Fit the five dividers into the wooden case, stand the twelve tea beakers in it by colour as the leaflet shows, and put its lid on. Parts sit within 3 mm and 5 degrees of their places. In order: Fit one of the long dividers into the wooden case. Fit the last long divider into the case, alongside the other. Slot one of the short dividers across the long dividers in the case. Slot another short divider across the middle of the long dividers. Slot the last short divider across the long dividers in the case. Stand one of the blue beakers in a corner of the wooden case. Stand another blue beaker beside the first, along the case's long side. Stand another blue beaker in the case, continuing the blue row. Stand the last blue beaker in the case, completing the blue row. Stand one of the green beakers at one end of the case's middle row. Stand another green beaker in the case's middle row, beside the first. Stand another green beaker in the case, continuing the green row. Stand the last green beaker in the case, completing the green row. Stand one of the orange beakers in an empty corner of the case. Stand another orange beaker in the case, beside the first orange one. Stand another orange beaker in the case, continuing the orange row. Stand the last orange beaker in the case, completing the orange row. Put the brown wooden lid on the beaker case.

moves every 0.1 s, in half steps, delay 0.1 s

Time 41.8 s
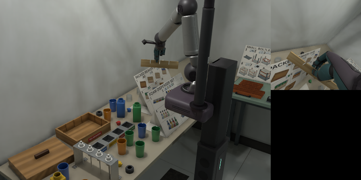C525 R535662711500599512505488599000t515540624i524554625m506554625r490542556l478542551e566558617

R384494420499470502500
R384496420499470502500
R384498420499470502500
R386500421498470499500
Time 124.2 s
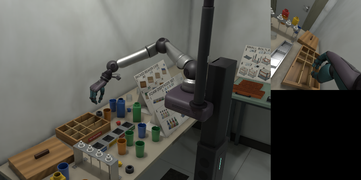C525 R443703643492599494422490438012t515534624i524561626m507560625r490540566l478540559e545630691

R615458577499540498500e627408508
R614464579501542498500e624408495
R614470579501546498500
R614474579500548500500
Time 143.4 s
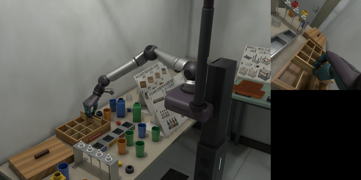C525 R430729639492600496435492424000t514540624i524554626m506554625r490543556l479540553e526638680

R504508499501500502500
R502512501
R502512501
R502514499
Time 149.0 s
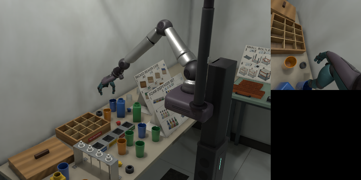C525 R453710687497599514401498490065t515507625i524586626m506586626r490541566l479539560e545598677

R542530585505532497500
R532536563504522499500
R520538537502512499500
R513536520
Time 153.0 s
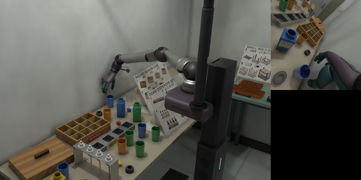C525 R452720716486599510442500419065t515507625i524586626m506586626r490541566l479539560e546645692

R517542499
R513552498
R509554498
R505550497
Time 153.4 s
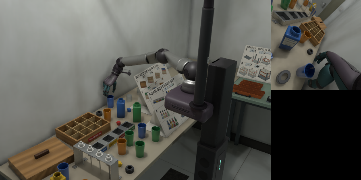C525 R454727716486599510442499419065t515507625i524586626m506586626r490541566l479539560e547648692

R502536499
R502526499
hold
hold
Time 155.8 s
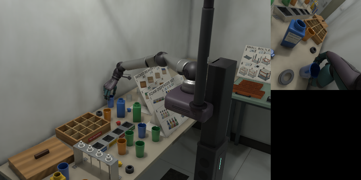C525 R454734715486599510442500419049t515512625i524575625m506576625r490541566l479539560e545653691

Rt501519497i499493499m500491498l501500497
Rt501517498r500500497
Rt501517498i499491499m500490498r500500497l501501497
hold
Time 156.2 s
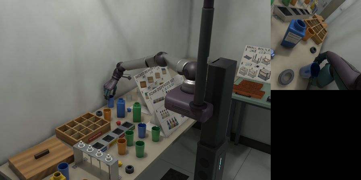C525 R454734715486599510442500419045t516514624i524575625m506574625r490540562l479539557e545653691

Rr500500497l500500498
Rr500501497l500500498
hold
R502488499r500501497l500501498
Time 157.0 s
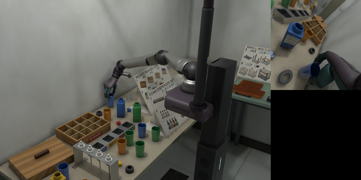C525 R454729715486598510442500419045t516514624i524575626m507574626r490542557l479541552e546650692

R491410452500506500500e532434511
R487420423500510500500
R480432398500514500500
R475444380500518500500
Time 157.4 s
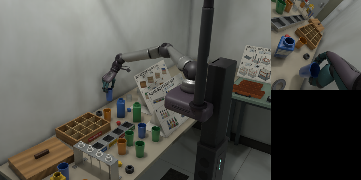C525 R452715707486598511439500421045t516514625i524575626m507574626r490542556l478541551e551639694

R469454370500524500500
R466464367500528500500
R460470367500530500500
R455478368499532502500
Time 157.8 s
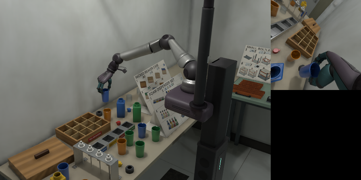C525 R447708686488598513428501430045t516514625i524575626m507574626r489542556l478541551e552625693

R446482370499534502500
R441484372499534502500
R432486376500536500500
R426490383500536500500
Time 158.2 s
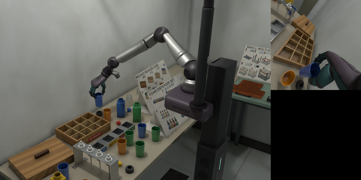C525 R437705664491598515416500446045t516514625i524575626m507574626r489542556l478541551e542610683

R418492387500536500500
R410494393500536500500
R405496397499536502500
R399498404501534502500
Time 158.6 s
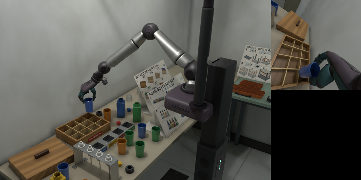C525 R423705645495599516407501464045t516514625i524575626m507574626r489542556l478541551e523599660

R395500409501530502500
R392508412502528501500
R391518416502524501500
R403528426502520501500
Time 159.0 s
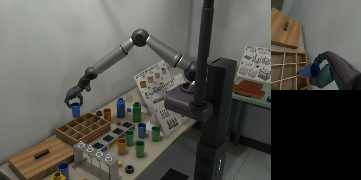C525 R405706630498599516402501482045t516514625i524575626m507574626r489542556l478541551e508602635

R421534442502514501500t500518498i500493499m499490497r500501499
R447536462502510501500
R469532478
R484528489
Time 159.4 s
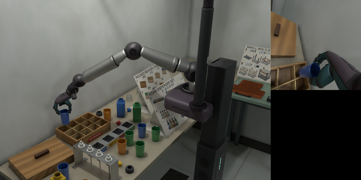C525 R392711620499599517401501490045t515514625i524575626m506574626r490543556l478541551e499616621

R495522496499502502500
R499514498
hold
hold
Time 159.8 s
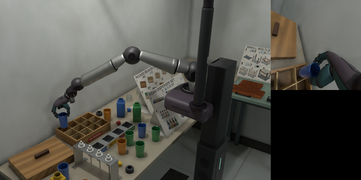C525 R390715619499599517400500491045t515514625i525575626m506574626r490543556l478541551e497622619

R504498501
hold
hold
hold
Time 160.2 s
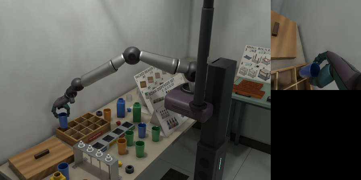C525 R390715619499599517400500491045t515514625i525575626m506574626r490543556l478541551e497622619

hold
R506496502
hold
hold
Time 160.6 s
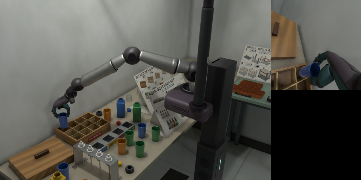C525 R390715619499599517400500491045t515514625i525575626m506574626r490543556l478541551e497622619

R504496501
hold
hold
R502514501
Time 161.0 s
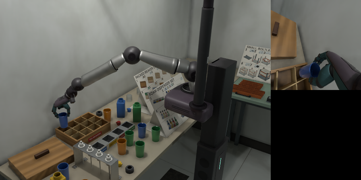C525 R390715619499599517400500491045t515514625i525575626m506574626r490543556l478541551e497622619

R502534501502500499500
R502558501
R502568501
R504566501
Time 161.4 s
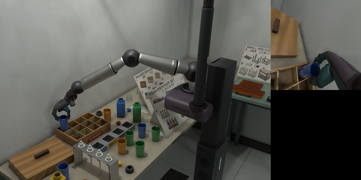C525 R390722619499598518400501491045t515514625i525575626m506574626r490543556l478541551e496626618

R504556501
R504540501
R504528501
R504514501
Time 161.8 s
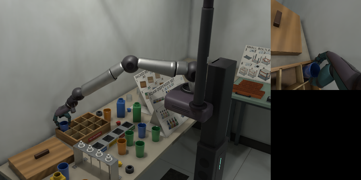C525 R390731620499598518400501491045t515514625i525575626m506574626r490543556l478541551e494634618

hold
hold
hold
Rt500509499i499496499m500495498
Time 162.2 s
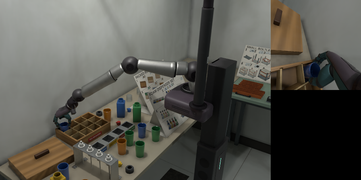C525 R390733620499598518400501491045t515514625i525575626m506574626r490543556l478541551e494636618

Rt500499500i500499500m500499500
Rt500498500i500502500m500502500
Rt500497500i500505500m500504500
Rt500495500i500508500m500509500r500499502l500499502
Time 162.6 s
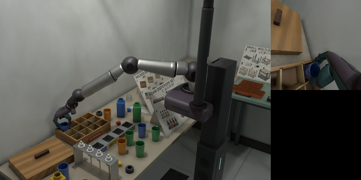C525 R390733620499598518400501491049t515511625i524576626m506575626r490543556l478541551e494636618

Rt500497500r501497503l501497503
Rt500501500i500503500m500504500r500498506l501498505
Rr500499504
Ri499499500l500500502
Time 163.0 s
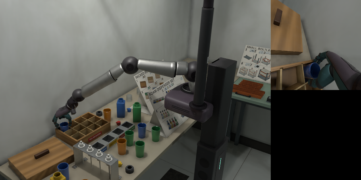C525 R390733620499598518400501491059t515509625i524583626m506583626r490540561l479539555e494635618

Rr500500502l500500502
R504492499t500501500r500500502
R504480499r500500502
R506468500r500500502l501500502
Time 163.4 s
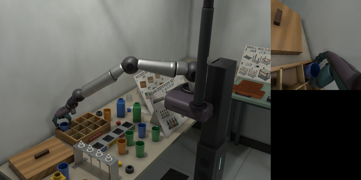C525 R390732620499598518400501491057t515511625i523582626m506583626r490540563l478539558e494635618

R510460501499502502500r500500502
R525460499498506499500r500500502e508450502
R544460498498512499500
R570464497498520499500
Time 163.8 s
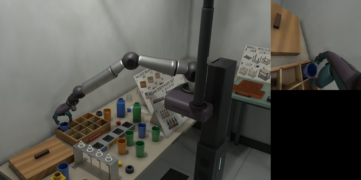C525 R392727620499598518400501493057t515511625i523582626m506583626r490540566l479539559e495629618

R596466499498530499500
R613470500498540499500
R616474503496546501500
R610480503496548501500
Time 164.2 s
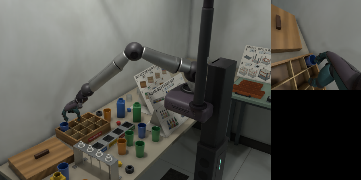C525 R408722619502599516401501510057t515511625i523582626m506583626r490540566l479539559e499613608

R601486504496548501500
R595488503498548501500
R593490502498548501500
R589490501498548501500
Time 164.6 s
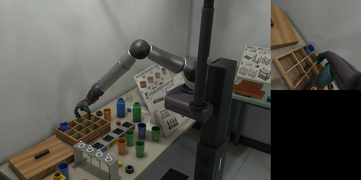C525 R424719619505599512407500537057t515511625i523582626m506583626r490540566l479539559e506604589

R587492500498548501500
R585494502498548501500
R583496501498548501500
R583496501498548501500
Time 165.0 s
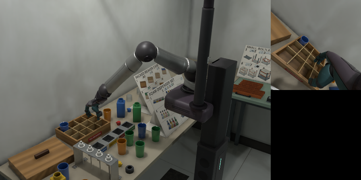C525 R439718620507599508421500561057t515511625i523582626m506583626r490540566l479539559e513602575

R584496499498546501500
R584496499498546501500
R583496501499546502500
R583498501499548502500
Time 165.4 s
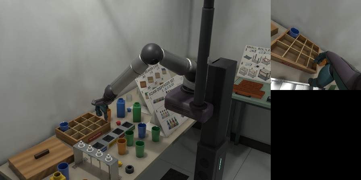C525 R452718619507600505441500580057t515511625i523582626m506583626r490540566l479539559e520602566

R583498501499548502500
R583498501499548504500
R585498500499546504500
R587498500499546504500
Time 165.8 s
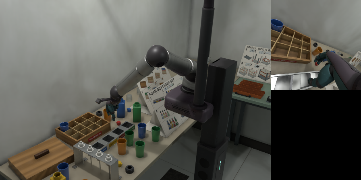C525 R466717619506600502465500594057t515511625i523582626m506583626r490540566l479539559e525602559

R587498500499546504500
R589498501499546504500
R592500500499546502500
R598500499499548502500
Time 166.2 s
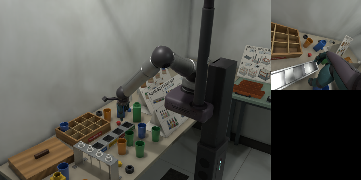C525 R480717619503600500492500600057t515511625i523582626m506583626r490540566l479539559e531602554

R604500501499548502500
R610502501501548504500
R620506502501546502500
R610510501501538502500
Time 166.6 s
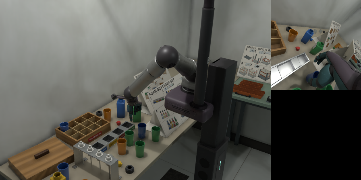C525 R497718619501600500519500598057t515511625i523582626m506583626r490540566l479539559e536600551

R589510501500528500500
R558510500500518500500
R535510500500510500500
R521510500
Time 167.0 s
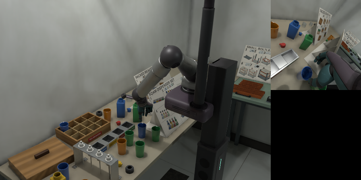C525 R512720619500600500535500594057t515511625i523582626m506583626r490540566l479539559e540600549

R512508501500502500500
hold
R503502503
hold
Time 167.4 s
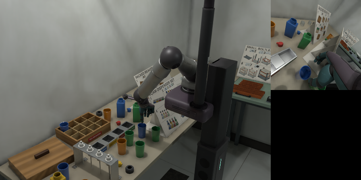C525 R513721619500600500536500593057t515511625i523582626m506583626r490540566l479539559e540601548

hold
hold
hold
R499502502
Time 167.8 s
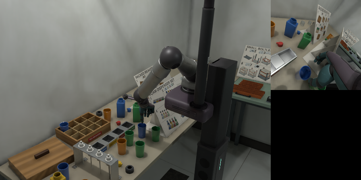C525 R513721619500600500536500593057t515511625i523582626m506583626r490540566l479539559e539601548

hold
hold
hold
hold
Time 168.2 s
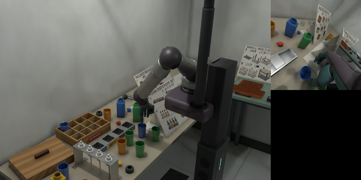C525 R513721619500600500536500593057t515511625i523582626m506583626r490540566l479539559e539601548

Re495490511
Re483476528
Re474464545
Re472460554
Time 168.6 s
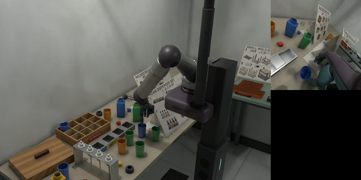C525 R513721619500600500536500593057t515511625i523582626m506583626r490540566l479539559e538599550

Re471460558
Re472462561
R500500500502498501500t500496500i500504500m500503500e476474545
R497504497507490498500e490498512
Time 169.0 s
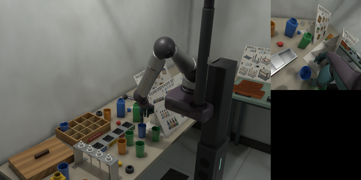C525 R513721619500600500536500593057t515511625i523582626m506583626r490540566l479539559e533593559

R491508495514480496500
R488516492521472494500
R486522492524466495500
R486534492526466495500
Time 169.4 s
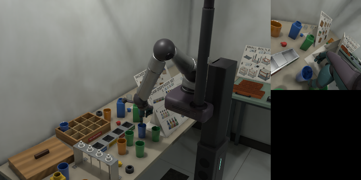C525 R511723619502600508525491596063t515507625i523586626m506586626r490540566l479539559e533595558

R489544495522470496500
R492552498
R498550499506492500500
R501540502
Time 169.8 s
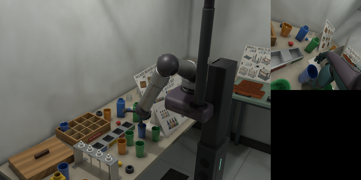C525 R509730618503598520510480597064t515507625i523586626m506586626r490540566l479539559e536608546

R501526502
hold
R502504501
hold
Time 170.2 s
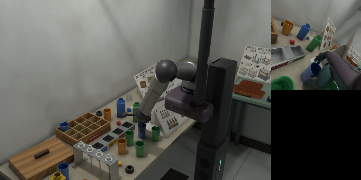C525 R509735618502598521510479597064t515507625i523586626m506586626r490540566l479539559e535614544

hold
Rt500504500i500496500m500495500
hold
Ri500496500m500495500
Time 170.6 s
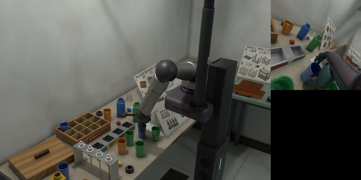C525 R509735618502598521510479597059t515509625i523584626m506583626r490540566l479539559e535614544

Rt500503500i500496500m500495500
Rt500503500i500496500m500494500
Rt500504500i500495500m500494500
Ri500495500m500499500
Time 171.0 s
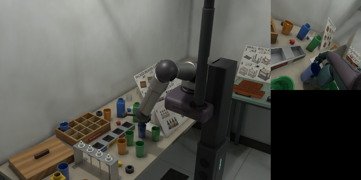C525 R509735618502598521510479597051t515512625i523579626m506577626r490540566l479539559e535614544

Rt500499500i500494500
Rt500502499i500499499m500497499
Rt500509499i500497499m500494498r500500499l500500499
Rt501516498i499495499m500492498r500500497l500500497
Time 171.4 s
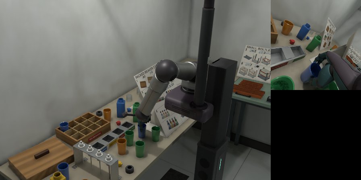C525 R509735618502598521510479597049t515512624i524576625m506576625r490540566l479539559e535614544

Rt501518498i499493499m500492498l501500497
Ri499492499m500491498r500500497
Rr500500497l501501497
hold
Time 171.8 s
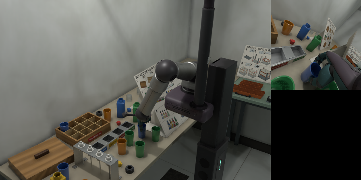C525 R509735618502598521510479597047t515514624i524575625m506575625r490540562l479539556e535614544

Rr500500497l500500498
Rr500501497l500500498
hold
R502492501
